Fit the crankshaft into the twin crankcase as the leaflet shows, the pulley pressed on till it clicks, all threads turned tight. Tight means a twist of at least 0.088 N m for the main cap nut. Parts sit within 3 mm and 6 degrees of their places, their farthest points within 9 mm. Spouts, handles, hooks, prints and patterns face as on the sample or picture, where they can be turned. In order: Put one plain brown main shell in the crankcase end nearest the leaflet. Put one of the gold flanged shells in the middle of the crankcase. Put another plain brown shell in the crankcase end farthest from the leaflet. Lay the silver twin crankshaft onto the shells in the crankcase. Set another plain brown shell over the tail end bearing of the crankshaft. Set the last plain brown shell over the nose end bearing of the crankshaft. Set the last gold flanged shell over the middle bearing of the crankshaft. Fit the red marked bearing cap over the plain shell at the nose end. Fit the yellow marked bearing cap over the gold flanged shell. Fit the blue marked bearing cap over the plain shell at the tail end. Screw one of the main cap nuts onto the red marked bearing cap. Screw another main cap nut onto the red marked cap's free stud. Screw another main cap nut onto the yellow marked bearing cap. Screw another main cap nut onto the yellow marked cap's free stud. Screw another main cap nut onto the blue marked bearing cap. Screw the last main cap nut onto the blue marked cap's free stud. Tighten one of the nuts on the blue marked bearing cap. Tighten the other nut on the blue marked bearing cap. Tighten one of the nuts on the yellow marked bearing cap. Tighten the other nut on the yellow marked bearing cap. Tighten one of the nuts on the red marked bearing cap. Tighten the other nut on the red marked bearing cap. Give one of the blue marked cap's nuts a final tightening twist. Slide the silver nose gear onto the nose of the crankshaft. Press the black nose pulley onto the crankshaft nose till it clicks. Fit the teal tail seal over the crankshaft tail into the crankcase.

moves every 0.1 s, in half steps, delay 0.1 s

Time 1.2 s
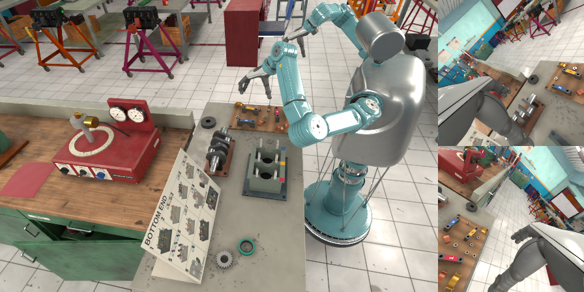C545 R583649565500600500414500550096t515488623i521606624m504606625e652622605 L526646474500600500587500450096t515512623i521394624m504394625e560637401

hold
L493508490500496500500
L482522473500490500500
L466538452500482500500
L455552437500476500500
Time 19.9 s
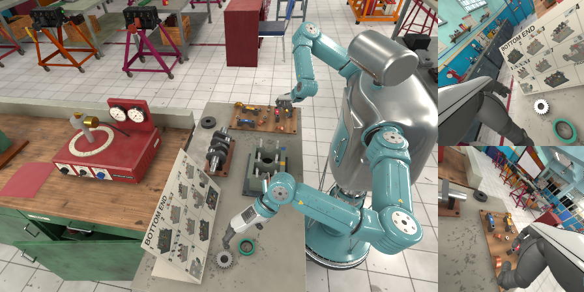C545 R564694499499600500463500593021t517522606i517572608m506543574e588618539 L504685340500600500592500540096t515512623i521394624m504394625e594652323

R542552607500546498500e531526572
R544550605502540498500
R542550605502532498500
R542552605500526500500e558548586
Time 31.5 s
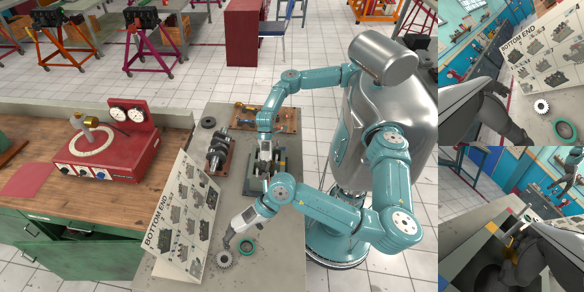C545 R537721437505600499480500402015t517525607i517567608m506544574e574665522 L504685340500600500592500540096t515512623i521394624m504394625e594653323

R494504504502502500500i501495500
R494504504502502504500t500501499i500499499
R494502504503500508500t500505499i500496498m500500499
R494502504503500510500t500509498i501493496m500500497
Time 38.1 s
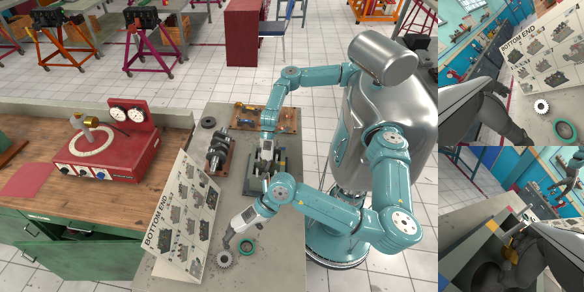C545 R536720437496600501479500402019t517523607i517571608m507543572e574662523 L504685340500600500592500540096t515512623i521394624m504394625e594653323

R504500500497500486500t500503500i500497500m500500501
Rt501505500i501495500
R502500500500500496500i501495500
Ri501495500
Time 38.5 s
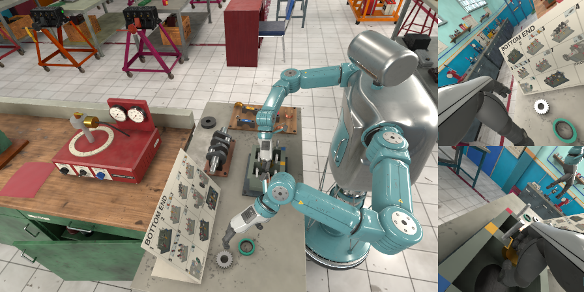C545 R537721437505600499479500402016t517525607i517568608m506543574e574664523 L504685340500600500592500540096t515512623i521394624m504394625e594653323

Rt499497500i500497500
Rt500500499i500498499
Rt500503498i500496498m500500497
R500500502500500504500t500506498i501494497
R500500502501500510500m500500497
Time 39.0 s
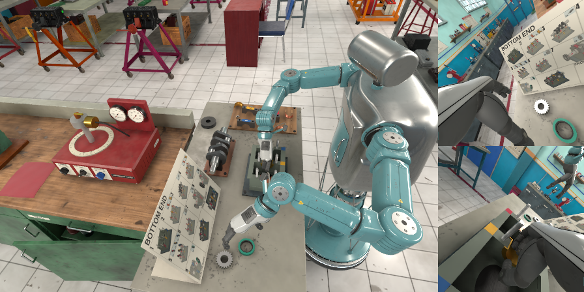C545 R538721437506600499479501402013t517526606i517565608m507543573e574664522 L504685340500600500592500540096t515512623i521394624m504394625e594653323

R500500500503500512500t500506498i501492497m500500497
R498500500503500510500m500500497
R498500500500500506500m500500497
Ri501493497m500500497
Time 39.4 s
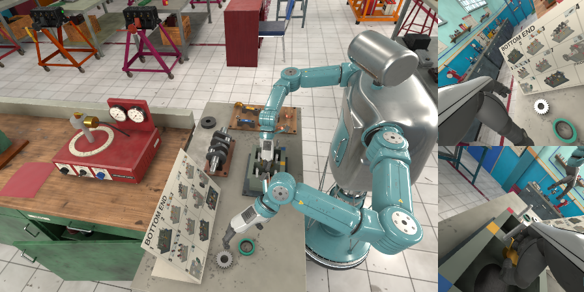C545 R537721437499600501479501402012t517527606i517565608m507543569e574663523 L504685340500600500592500540096t515512623i521394624m504394625e594653323

Rm500500497
hold
Rm500500497
hold
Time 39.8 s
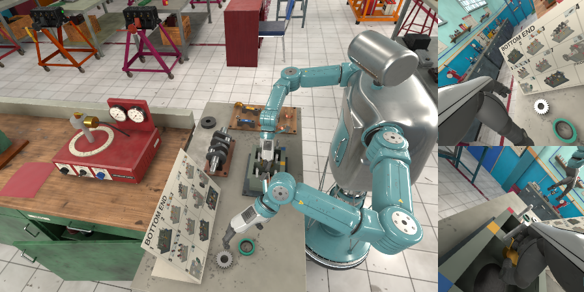C545 R537721437498600501479500402012t517528607i517565608m507543566e574662524 L504685340500600500592500540096t515512623i521394624m504394625e594653323

hold
R498502500500500502500m500501499
R498502500502500506500
R496502500503500508500
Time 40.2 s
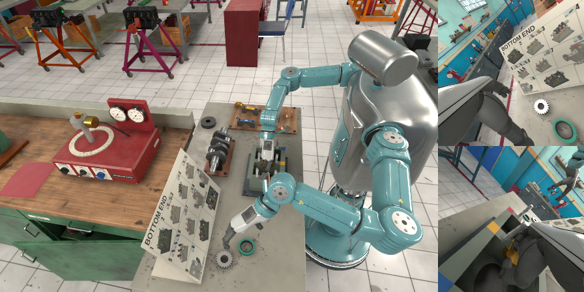C545 R537721437497600501479500402012t518528607i517565608m507544563e574662524 L504685340500600500592500540096t515512623i521394624m504394625e594653323

R496502500503500508500e500486502
hold
Rt500504498i501494498m500501500
Rt500501499i500498499m500501500
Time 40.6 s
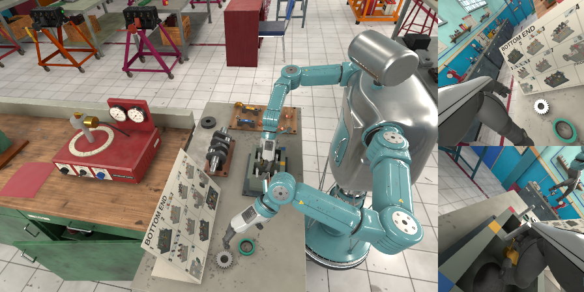C545 R537721437492600502479500402012t518527607i518565608m507545563e574660524 L504685340500600500592500540096t515512623i521394624m504394625e594652323

Rt500499500i500501500m500499500
Rt500498500m500499500
Rt499497500i500502500
R500500500t499497500i499503500
Rt499495500i499507500m500500502
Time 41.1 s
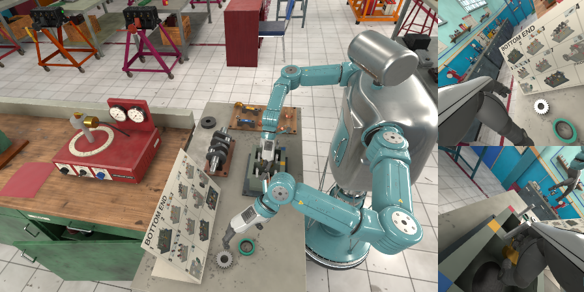C545 R536721437492600502479501402015t518525606i517567608m507544563e574660524 L504685340500600500592500540096t515512623i521394624m504394625e594653323

Rm500500506
Rt499498500i499503500m500500507
Ri500501500m500500506
Rm500500505
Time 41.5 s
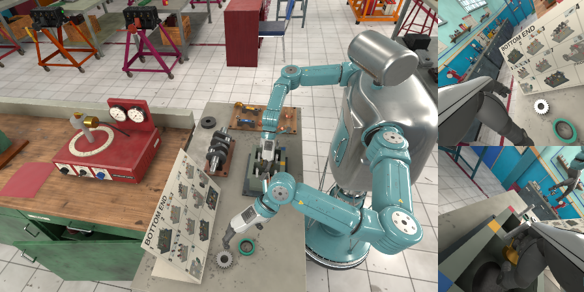C545 R537721437492600502479501402022t517521607i516573608m507544569e574660524 L504685340500600500592500540096t515512623i521394624m504394625e594653323

Rm500500504
hold
hold
R500480500
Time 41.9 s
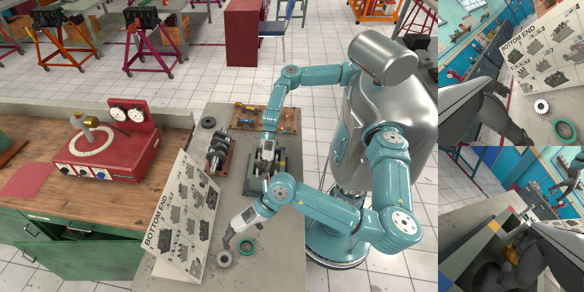C545 R537721437492600502479501402022t516521606i517573608m507544573e574660524 L504685340500600500592500540096t515512623i521394624m504394625e594653323

R500456500t500503500i500497500
R500434502t500502499i500498499
R502420506t501504499i501496498m500500498
R505402514t500499500i500499500m500500501e505444518
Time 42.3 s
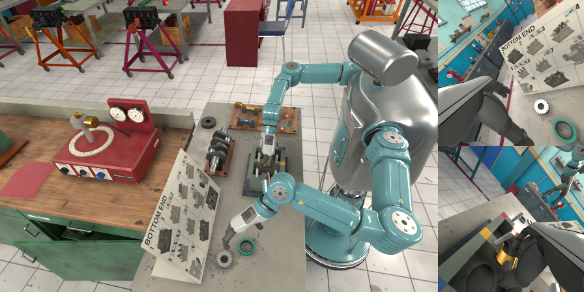C545 R537710437492600502479501402019t516523606i517571607m507544574e573656525 L504685340500600500592500540096t515512623i521394624m504394625e594653323

R510390525t500501500i500498500m499500500e510436527
R521396547500502498500t500500501i500500501m500500501e517444547
R531412570500504498500t500501500i500498500e527454568
R539442591500504498500i500500501m500500501e539470589
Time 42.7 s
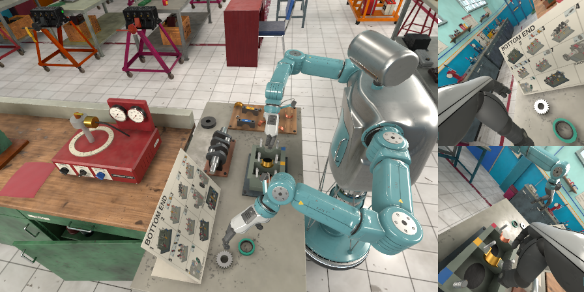C545 R540688445493600502478500402017t517524606i517569607m506544574e576644531 L504686340500600500592500540096t515512623i521394624m504394625e594653323

R546474605500504496500e547490599
R548504611500504496500i500501500e556510602
R548522611500504496500e566522604
R550536609500504496500e573528597
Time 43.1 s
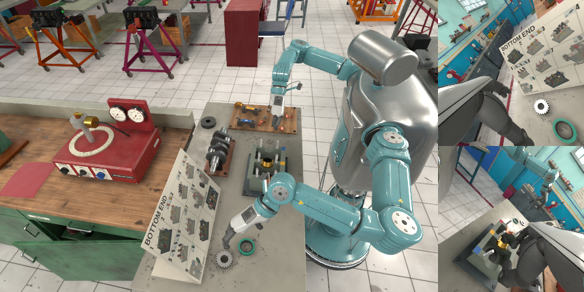C545 R550684467494600502475500403017t517524606i517569608m506544574e586641552 L504685340500600500592500540096t515512623i521394624m504394625e594652323

R548544607500504496500e581534590
R546550605500504496500e586536580
R546556603500502496500e594536573
R545558601500502496500
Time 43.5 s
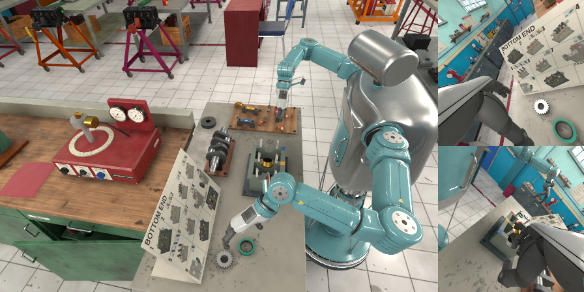C545 R560693490495600501472499404017t517524606i517569608m506544575e603648571 L504685340500600500592500540096t515512623i521394624m504394625e594652323

R545558599500504496500
R543556599500504496500
R543558599
R543558599500504498500
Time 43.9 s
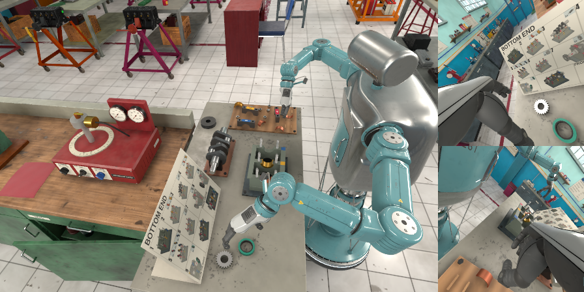C545 R569705511497600500470499405017t517524606i517569608m506544575e624655583 L504685340500600500592500540096t515512623i521394624m504394625e594653323

R545558597502504496500
R543554597502504496500
R541548591
R531536572500502498500
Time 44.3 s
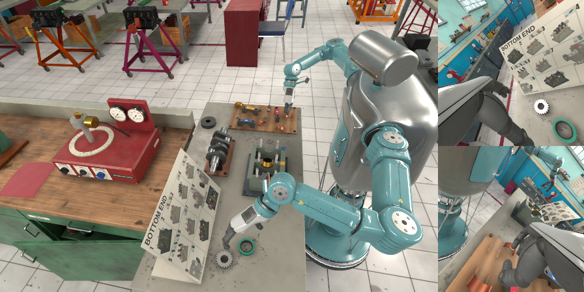C545 R579717532499600500467500406017t517524606i517569608m506544575e645658586 L504685340500600500592500540096t515512623i521394624m504394625e594653323

R522522549500502498500
R510510525
R503504510
hold
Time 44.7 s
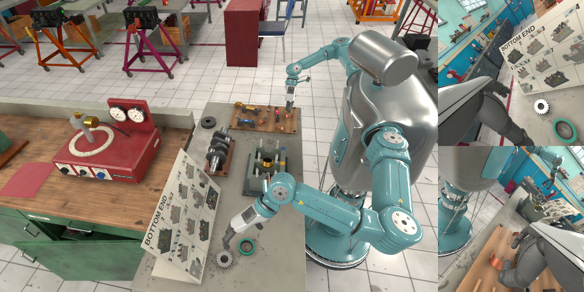C545 R583722541500600499466500406017t517524606i517569608m506544575e653657586 L504685340500600500592500540096t515512623i521394624m504394625e594653323

hold
hold
R498512500502502500500
R496524502502506502500
R496528502
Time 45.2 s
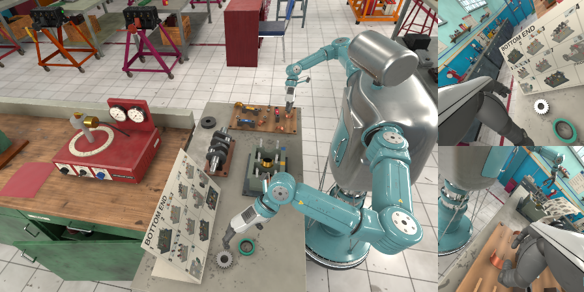C545 R583723541500600501465501406017t517524606i517569608m506544575e653657586 L504685340500600500592500540096t515512623i521394624m504394625e594653323

R498528500
R500528500
R500528500
R500526500
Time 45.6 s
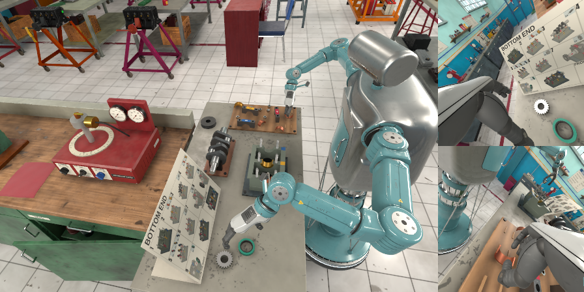C545 R582729541500600501464500407017t517524606i517569608m506544575e652658586 L504685340500600500592500540096t515512623i521394624m504394625e594653323

R500526500
R500526500
R500522500t500502500i500497500
R500514500t501505500i501495500
